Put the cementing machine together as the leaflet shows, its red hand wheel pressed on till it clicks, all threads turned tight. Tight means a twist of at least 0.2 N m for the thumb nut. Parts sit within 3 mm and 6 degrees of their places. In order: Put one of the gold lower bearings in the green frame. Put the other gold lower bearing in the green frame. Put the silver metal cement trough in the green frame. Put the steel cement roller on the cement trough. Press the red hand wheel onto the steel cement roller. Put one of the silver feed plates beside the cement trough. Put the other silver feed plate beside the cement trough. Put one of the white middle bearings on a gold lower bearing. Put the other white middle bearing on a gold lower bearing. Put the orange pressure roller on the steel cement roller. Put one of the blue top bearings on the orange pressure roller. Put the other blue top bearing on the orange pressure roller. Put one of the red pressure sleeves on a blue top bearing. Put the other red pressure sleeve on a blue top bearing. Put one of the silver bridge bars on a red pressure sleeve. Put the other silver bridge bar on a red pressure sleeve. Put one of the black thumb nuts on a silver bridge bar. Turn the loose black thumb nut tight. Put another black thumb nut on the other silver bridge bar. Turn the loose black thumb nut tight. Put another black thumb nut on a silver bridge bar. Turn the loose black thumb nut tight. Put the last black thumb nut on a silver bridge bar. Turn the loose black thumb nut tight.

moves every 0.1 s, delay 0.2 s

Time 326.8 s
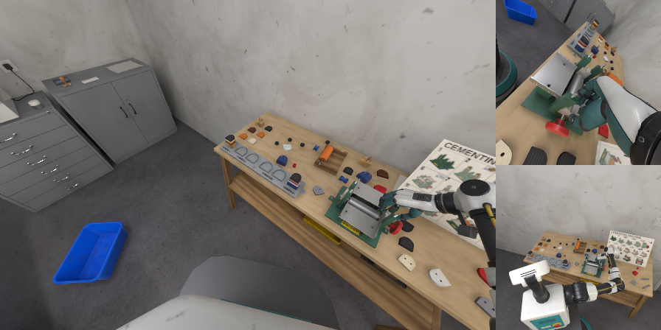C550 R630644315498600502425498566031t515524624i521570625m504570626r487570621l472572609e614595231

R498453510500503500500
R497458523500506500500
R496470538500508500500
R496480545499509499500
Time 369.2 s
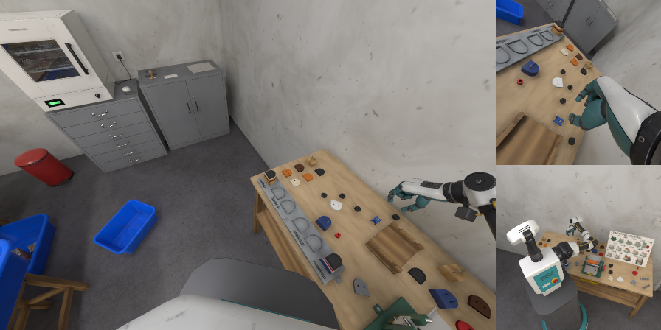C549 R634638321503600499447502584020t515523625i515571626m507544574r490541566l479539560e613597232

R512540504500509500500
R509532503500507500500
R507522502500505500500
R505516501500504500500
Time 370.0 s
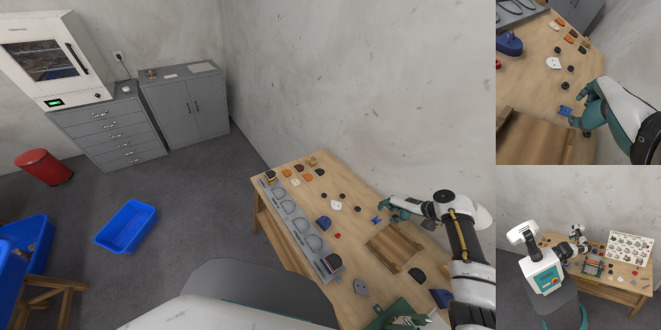C549 R642662323500600500462500592023t515520625i515573626m507544574r490541566l479539560e605605239

hold
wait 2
R496512499501495500500
R493525499501490500500
R492531500500491500500
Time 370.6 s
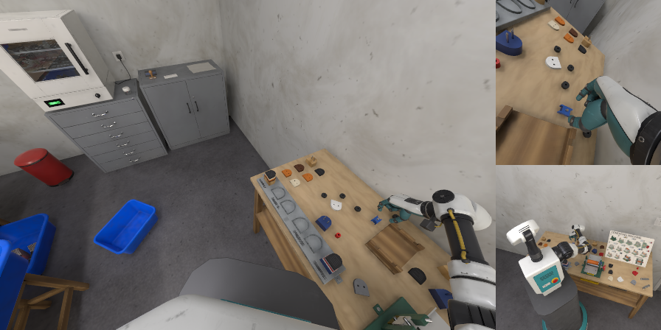C549 R642663323500600500460500592023t515520625i515573626m507544574r490541566l479539560e605606240

R496526501
R498520500
R499514499
R499507499
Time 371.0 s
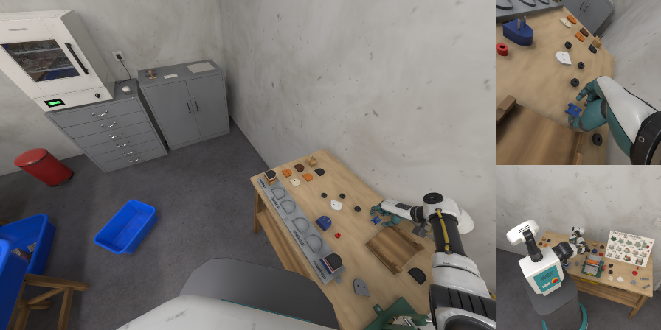C549 R640675323500600500453500588023t515520625i515573626m507544574r490541566l479539560e601608247

hold
hold
hold
hold
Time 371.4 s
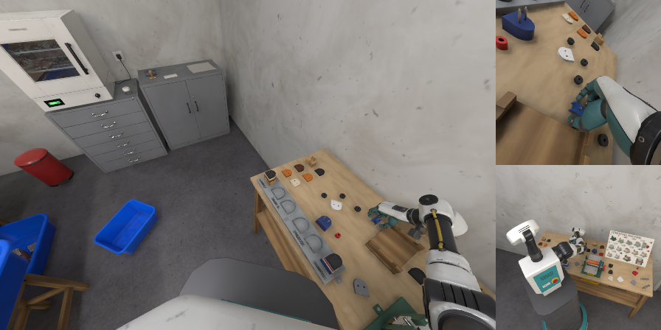C549 R640677323500600500453500588023t515520625i515573626m507544574r490541566l479539560e600608248

hold
hold
R499498498
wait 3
Rt500508500i500493500
Rt500514500i500487500
Rt500514500i501487500
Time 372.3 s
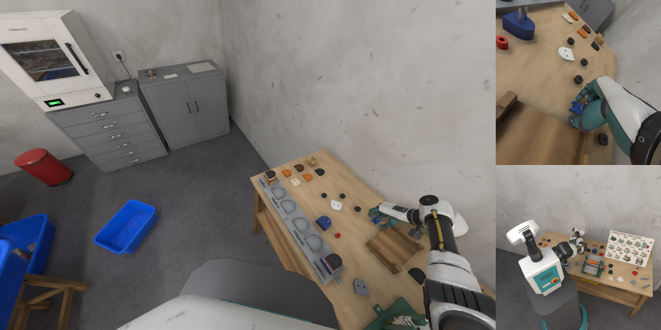C549 R640677323500600500453500588023t515520625i515573626m507544574r490541566l479539560e601608248

Rt500503499i500496499
Rt501507497i501493497m500500498r500500498l500501498
Rt501514495i502486495m500500497r500500497l501500497
Rt502518494i503484494
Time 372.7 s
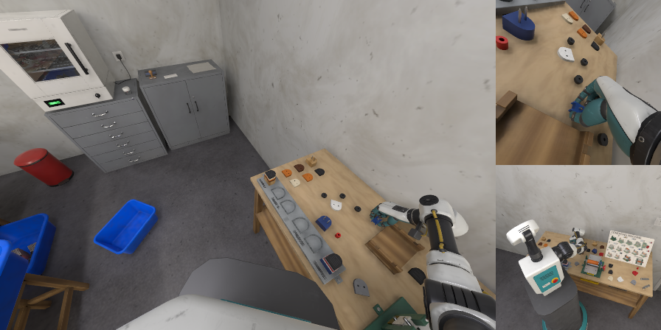C549 R640677323500600500453500588010t515529625i515564626m507544574r490541566l479539560e601608248

Rt501517495m500500497r500500497l501500497
Rm500500497r500500497
Rm500500497l500500497
Rt502517495i501485495m500500497r500500497l500500498
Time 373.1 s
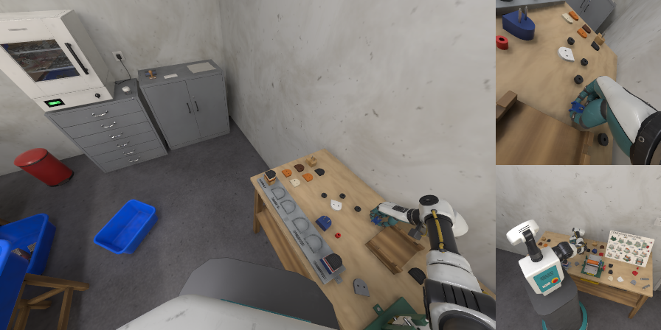C549 R640677323500600500453500588008t515531624i516563625m507544571r490540563l479539556e601608248

hold
R499492499m500500497r500501497l500501498
R499483499
R497470499m500500497r500501498l500501498
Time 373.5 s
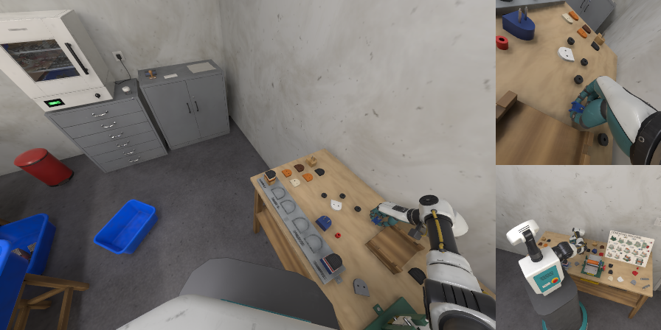C549 R640677323500600500453500588008t515531624i515563625m507544567r490540560l479539554e601608247

R494460499500499500500
R485454498500496500500m500501497r500501498l500501499
R471453496500492500500
R460455495500488500500
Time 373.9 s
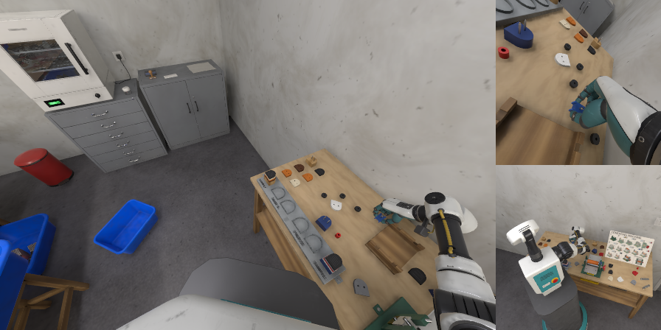C549 R639666323500600500452500588008t515531624i515563625m507544564r490541557l478540552e604606240

R455457494500487501500
R454458494500487501500
R455459494500487501500
R455459495500487500500
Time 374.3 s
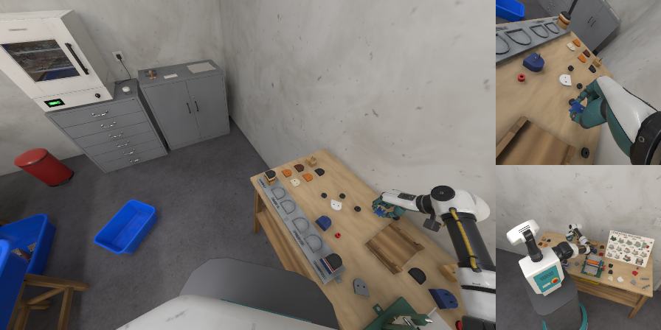C549 R625649322501600500440500580008t515531624i515563625m507545562r490542556l478541551e609603231

R455459495500487501500
R463467496499489501500
R480481498
R493493500
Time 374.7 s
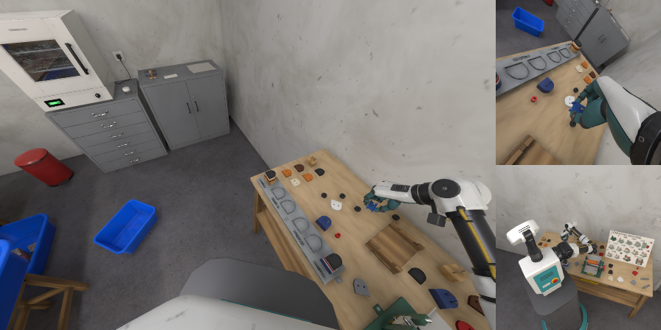C549 R608634319501600501427500568008t515531624i515563625m507545562r490542556l478541551e612599228

hold
hold
hold
hold
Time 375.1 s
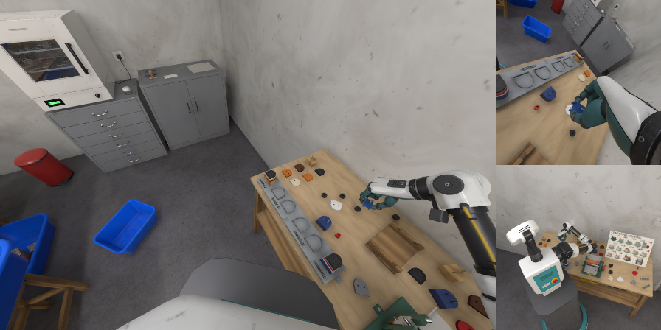C549 R605632319500600500425500566008t515531624i515563625m507545562r490542556l478541551e612599229

R498499501
hold
R499499501
hold
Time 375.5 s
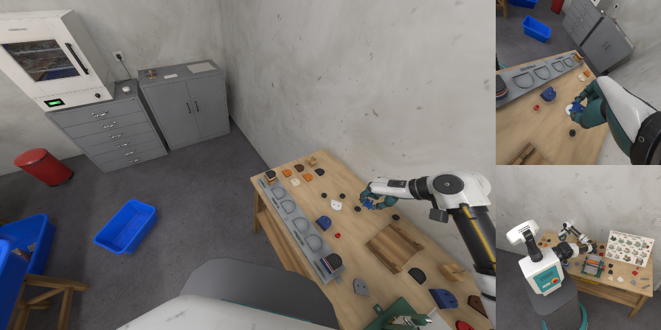C549 R604632319500600500425500566008t515531624i515563625m507545562r490542556l478541551e611600229

hold
hold
B498501496
B491503485
B480506469
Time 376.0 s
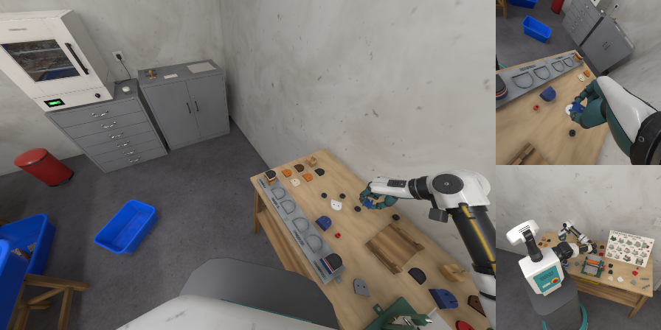C549 R605632319500600500425500566008t515531624i515563625m507545562r490542556l478541551e611600229

B471509453
B463512440
R497496496501500500500 B458513432
B457514430
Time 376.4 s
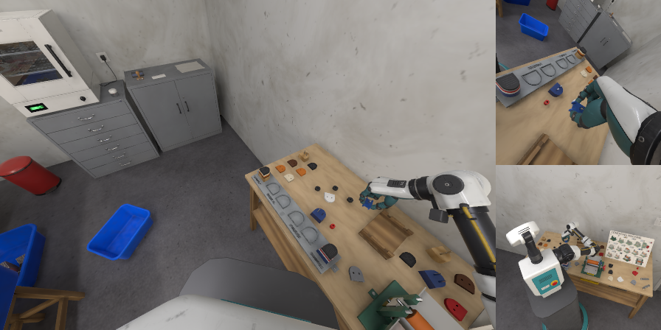C549 R604632318500600499425500566008t515531624i515563625m507545562r490542556l478541551e610599221

B457514430
R499500504 B460513435
B467511446
B476508459
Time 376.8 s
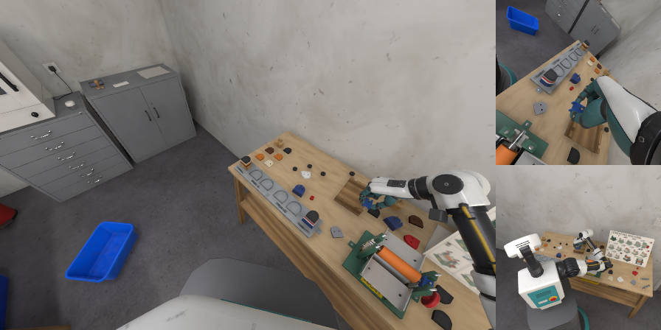C549 R604631320500600500425500566008t515531624i515563625m507545562r490542556l478541551e610600226

B485505475
hold
hold
hold
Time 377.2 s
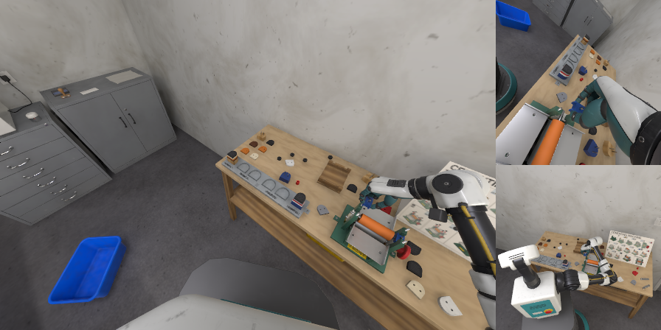C549 R605631321500600501425500566008t515531624i515563625m507545562r490542556l478541551e612600232

hold
hold
hold
hold
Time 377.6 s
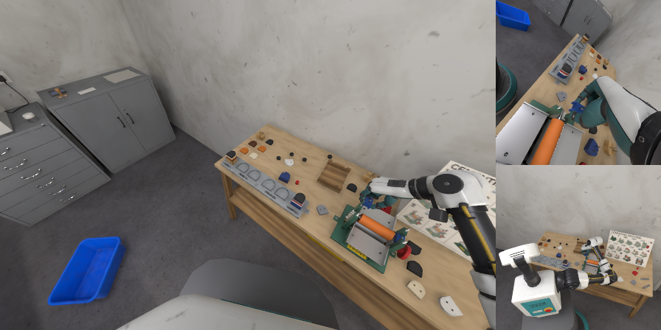C549 R604632319500600500425500566008t515531624i515563625m507545562r490542556l478541551e611600229

hold
hold
R498509502
R498518503500499500500
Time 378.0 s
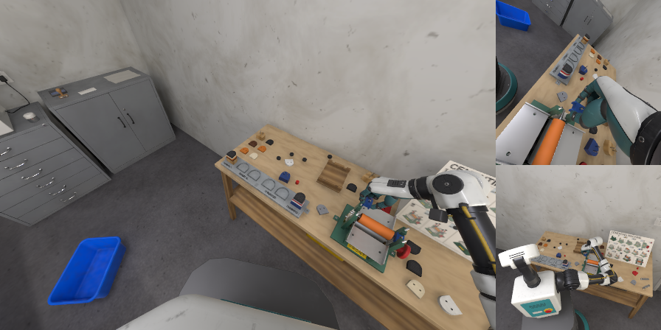C549 R605632320500600500425500566008t515531624i515563625m507545562r490542556l478541551e611600229

R497522502
R499518501
R499514500
R499511500
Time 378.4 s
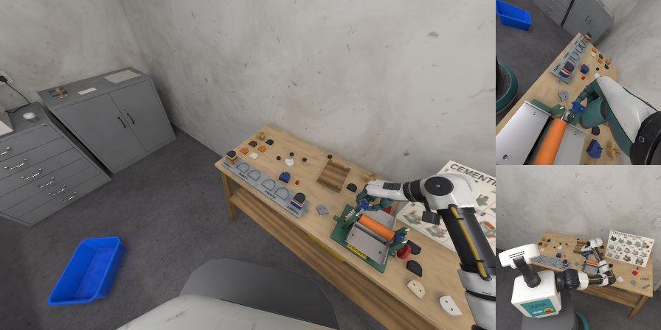C549 R604638320500600500424500565008t515531624i515563625m507545562r490542556l478541551e607605231

R499506499
hold
R499499500
hold
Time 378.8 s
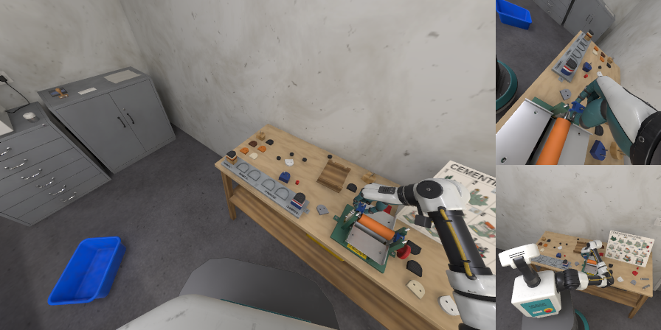C549 R604642320500600500424500565008t515531624i515563625m507545562r490542556l478541551e606606230

hold
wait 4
R499499499
hold
hold
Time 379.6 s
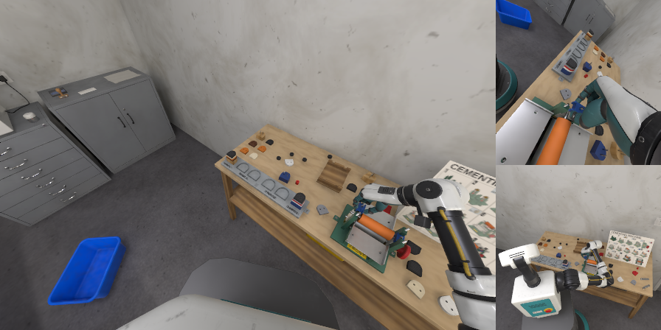C549 R604643320500600500424500565008t515531624i515563625m507545562r490542556l478541551e606607231

hold
R499499500500500499500
R499501500500501498500
R498503500500502497500
R498505500
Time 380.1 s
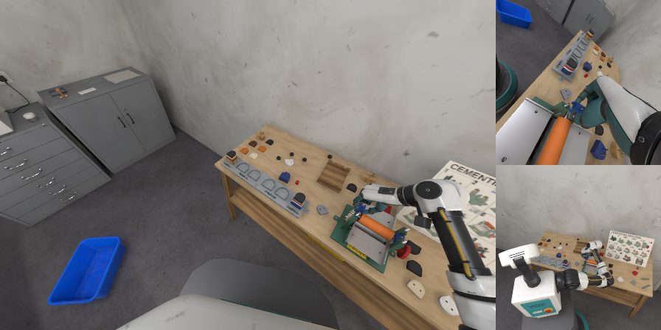C549 R605643320501600500425501566008t515531624i515563625m507545562r490542556l478541551e606607230

R498505500
R499504500
R499504500
R499504500
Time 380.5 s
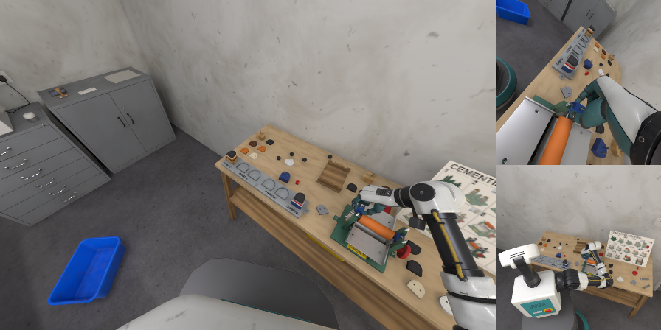C549 R604645320503600500425502567008t515531624i515563625m507545562r490542556l478541551e604608230

R499504500
R499504500
R499504500
R499504500
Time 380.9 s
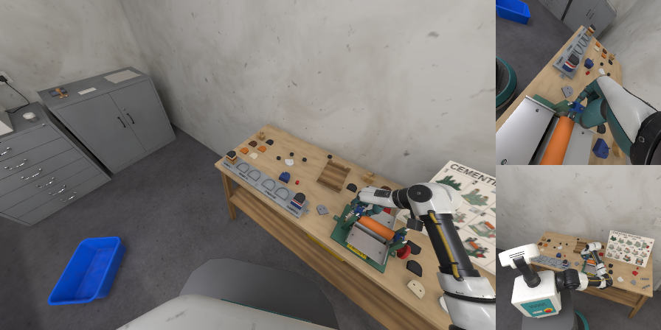C549 R604647320503600500425502567008t515531624i515563625m507545562r490542556l478541551e603609230

R499504500
R499504500
R499504500
R498504500
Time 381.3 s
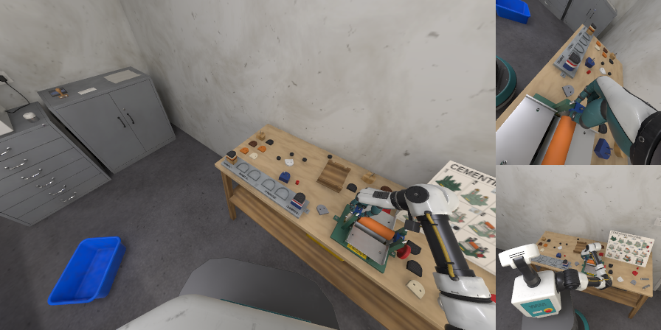C549 R604650320503600500426502567008t515531624i515563625m507545562r490542556l478541551e602610231

R498504500
hold
hold
R499499500
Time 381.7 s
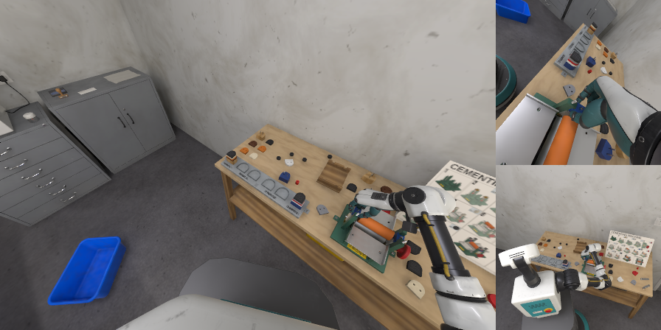C549 R604651320503600500425502567008t515531624i515563625m507545562r490542556l478541551e601611231

hold
hold
hold
hold
hold
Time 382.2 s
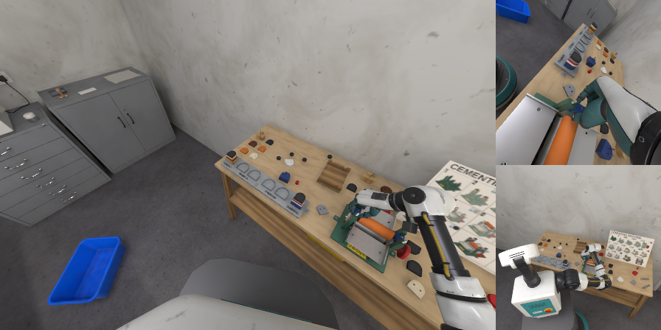C549 R604651320503600500425502567008t515531624i515563625m507545562r490542556l478541551e601611231

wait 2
Rt502516495i502486496r499501499l500501500
Rt501508498i501493498r500501500
Rt500499500i500501500r500499500l500499500
Rt500497500i500502500r500499500l500499500
Rt500495500i500504500
Ri500504500
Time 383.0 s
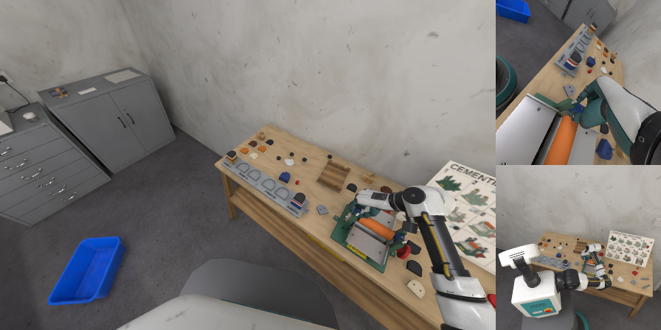C549 R604651320503600500425502567010t515530624i515564625m507545562r490542556l478541551e601611231

Ri500502500
Rt500496501
Rt500495501
R500494499
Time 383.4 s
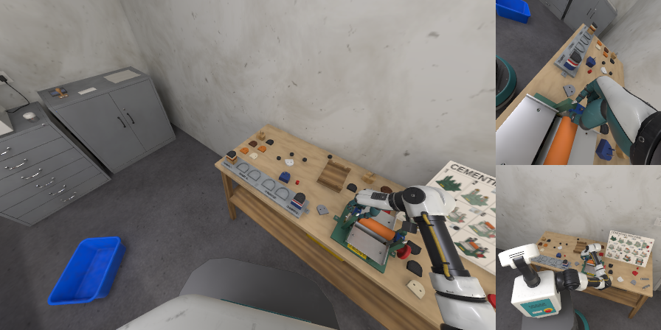C549 R604651320503600500425502567013t515529624i515567625m507545562r490542556l478541551e602611231

R500488499t500494501
R499481499
R498475500m500499502r500500502l501500501
R498467500t500500499i500501500m500499506r500499504l501498503
R498460501l501499505
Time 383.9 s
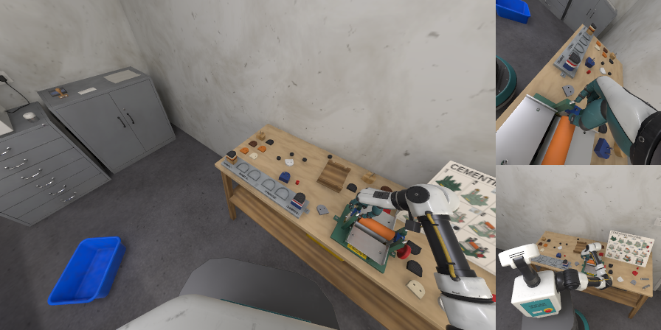C549 R604647320503600500425502567018t515523625i515567625m507545562r490542556l478541551e604608230

R498466500t500501500i500502500m499500506r500499506l500499503
R499482500m499500503l500500502
R499494500r500500504l500500502
Rm500500502r500500502
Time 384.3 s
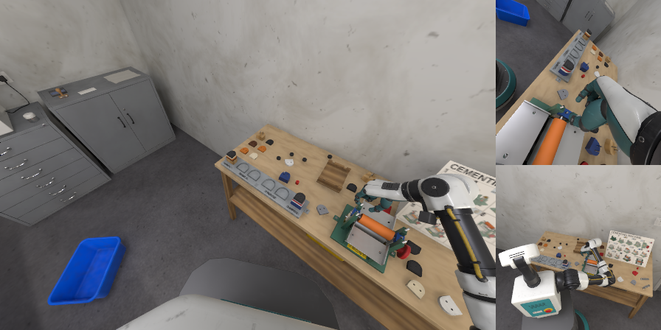C549 R604634320503600500426502567018t515524624i515569625m506544569r490540562l478540555e609602230

Rm500500502r500500502
Rl501500501
Rt499496501i500506502m500500507
Rt499484502i502518503m499502523
Rt500472500i505528501m498530547l500500501
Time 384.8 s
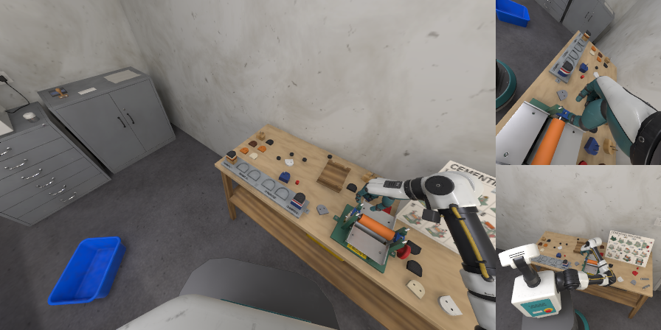C549 R604634320503600500425502567018t515524625i515570625m506544572r490540565l478539557e609602230

Rt500469497i508528497m497556546
Ri507519496m501554528l500500502
Rm502535507
Rt500496499m502516500
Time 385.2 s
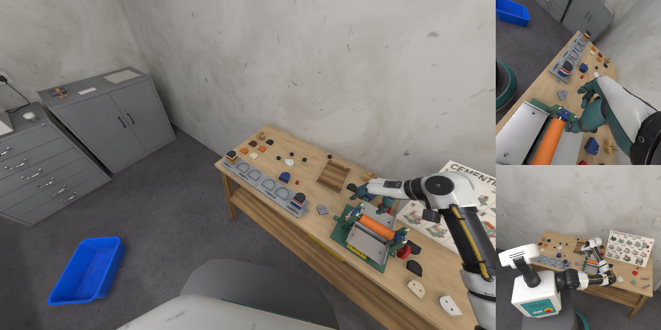C549 R604634320503600500425502567080t515495625i521599626m504581624r490540566l479539558e609602230

Rm501508500
hold
hold
hold
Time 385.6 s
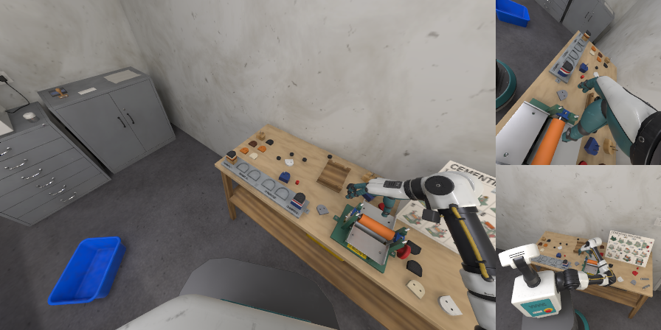C549 R604634320503600500425502567096t515488623i524606624m506606625r490540566l479539560e609602230

R488507515500504500500t500506501i500496501m500496500
R477515531500508500500t500517501i500488501m500488500
R469520543500511501500i500487501m500488500
R468520544499511500500t500514500i500488500m500488500
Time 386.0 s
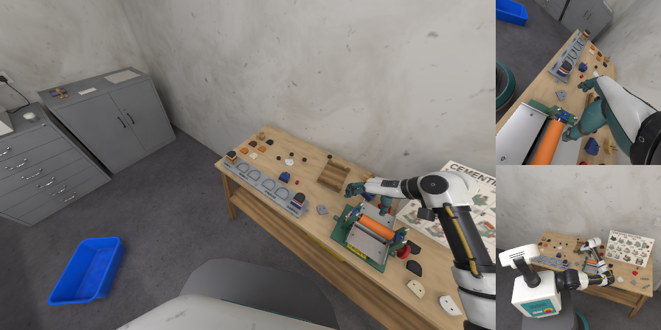C549 R601637326502600500429501570092t515494624i524601625m506602625r490540566l479539560e602610237

R469521543500511500500t500514500i500489500m500488500
R469521542500511500500t500515500i500488500m500488500
R470521542501512500500t500515500i500488500m500488500
R470520542501512500500i500488500m500488500
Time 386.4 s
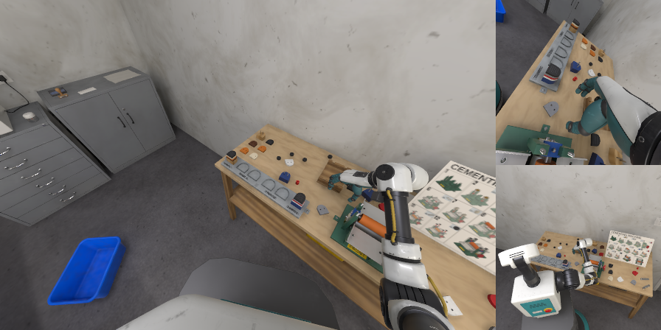C549 R590646342501600499440501580057t515513624i524585626m506586625r490540566l479539560e581621253

R470520542501511499500t500502500i500489500m500488500
R469520542500511499500t500501500i500495500m500495500
R470520541500511500500t500498500i500499500
R471519539501511500500t501509499i499495499m500496499r500500499l500500499
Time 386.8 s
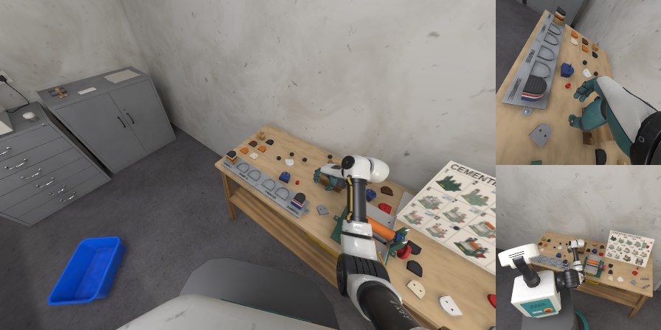C549 R579654358500600499452501588036t515521624i524572626m506572625r490540566l479539560e563621267

R476516533501509500500t500502500i500498500m500497500r500500501l501500500
R480512527501508499500t501510498i499494499m500494498r500500499l500500499
R485509520501506499500t500497500i500501500m500500501r500500501l500500501
R488506515501504500500
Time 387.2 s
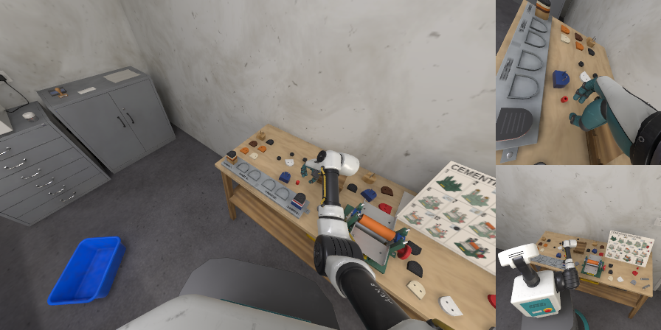C549 R570661371500600498463501593028t515526624i523569625m506569625r490540566l479539559e554617276

R493503508501502500500t499495501m500502501
hold
hold
R499498500
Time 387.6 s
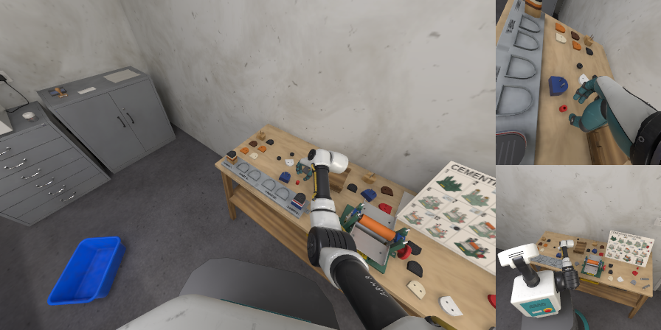C549 R567663375500600499467501594032t515523624i523570625m506570625r490540566l478539560e551615279

hold
hold
R499498499
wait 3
R496512500
R493525501501501499500
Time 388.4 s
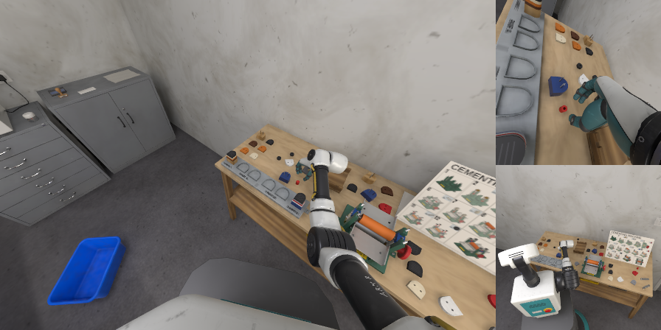C549 R567663375500600499467500594032t515523624i523570625m506570625r490540566l478539560e551615279

R493531500
R496526500
R499519500
R499513499
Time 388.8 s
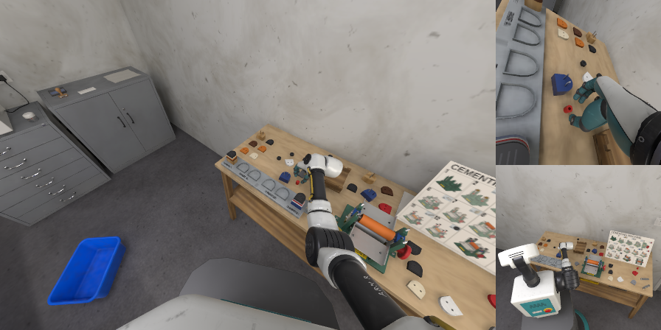C549 R565672376500600500468500595032t515523624i523570625m506570625r490540566l478539560e550615279

R499507499
hold
hold
hold
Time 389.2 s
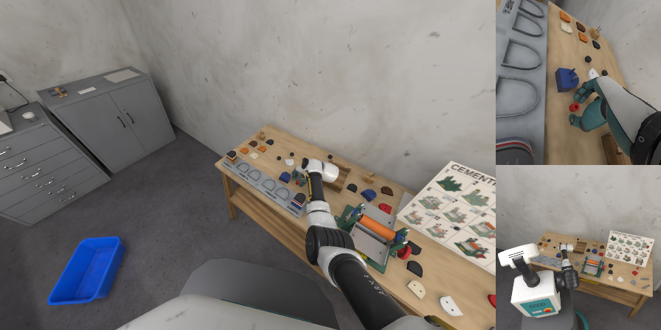C549 R565678376500600500468500595032t515523624i523570625m506570625r490540566l478539560e550615280

hold
Rt500504500i500496500m500495500
hold
Rt500504500m500495500
Rt500503500i500496500m500495500
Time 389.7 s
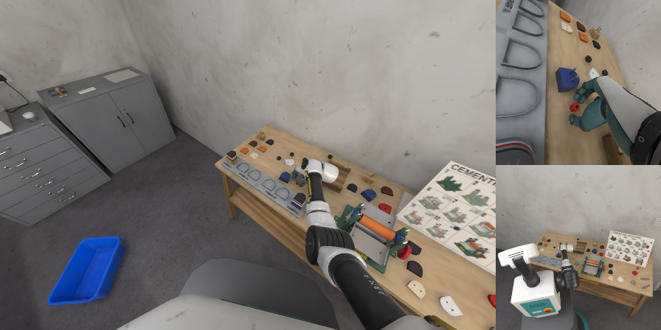C549 R565678376500600500468500595026t515526624i523567625m506567625r490540566l478539560e550615280

Rt500503500i500496500m500495500
Rt500503500m500495500
Rt500503500i500496500m500495500
Rt500503500i500496500m500495500
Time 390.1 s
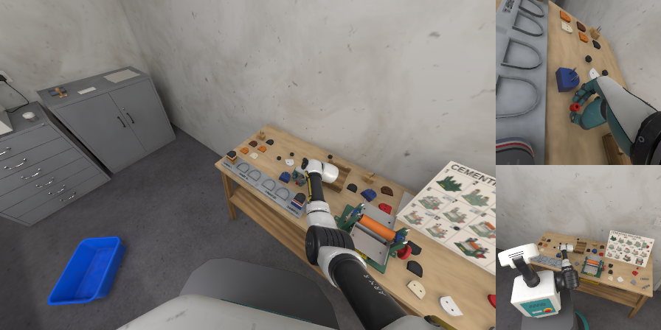C549 R565678376500600500468500595018t515529624i523563625m506561625r490540566l478539560e550615280

Rt500504500i500496500
Rt500499500i500496500
Rt500502500i500499500l501500499
Rt501507498i500498499m500496498r500500498l501500498
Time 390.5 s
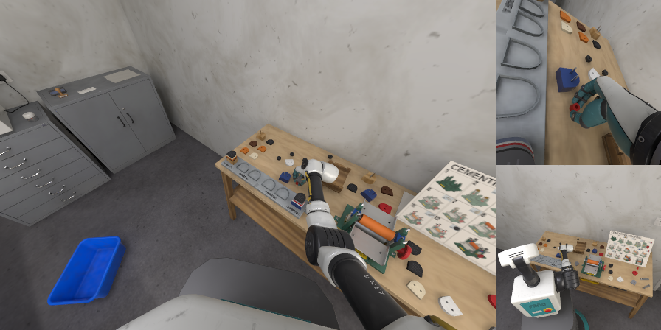C549 R565678376500600500468500595012t515531624i524559625m506557626r490540566l478539560e550615280

Rt501514496i499496498m500494497r500500497l501500497
Rt501514496i499495498m500493497
Rt501514496i499493498r500500497l500500497
Rt501513496m499493497r500500497
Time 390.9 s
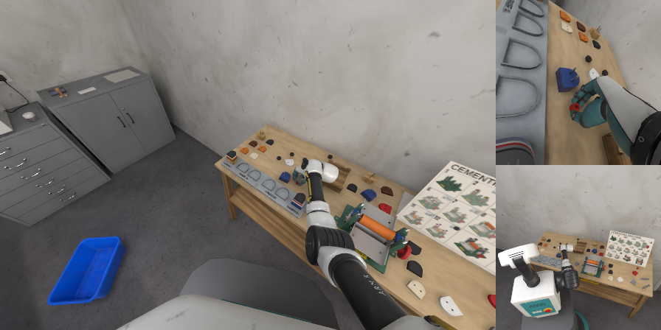C549 R565678376500600500468500595010t515533624i524559625m507556625r490540564l479539557e550615280

Rl500500498
Rr500500497l501501498
hold
R499497499r500501497l500501498
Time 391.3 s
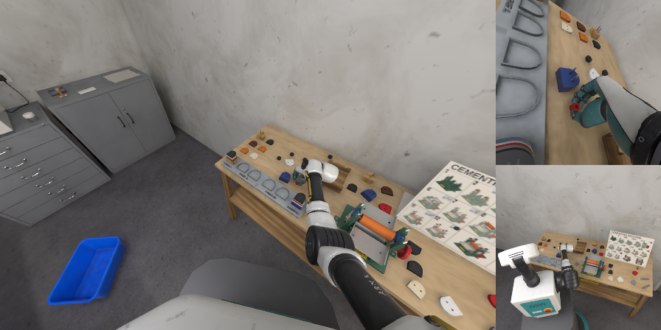C549 R565678376500600500468500595009t515533624i524559625m506555625r490540561l479540555e550615280

R499488499
R500477499r500501498l500500498
R503464496500499500500
R507457489500497500500
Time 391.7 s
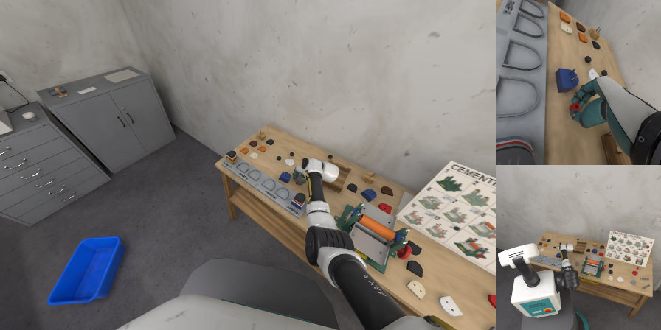C549 R565674376501600500468500595009t515533624i524559625m506555625r490541558l479541553e550615279

R517458476500493500500r499501499l500501499
R526464464499490500500
R533469456499488500500
R534471455499487501500i498493497m500494497r500501499
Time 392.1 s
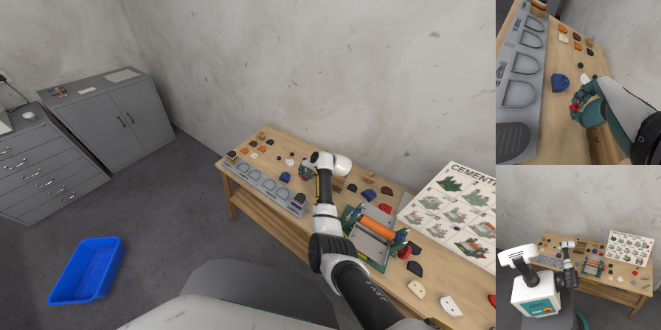C549 R571659368501600500461500592009t516533624i524559625m506555625r490542557l478541551e555619273

R534472454499487501500
R534472455499487501500
R533472455499487500500
R534472454499487500500
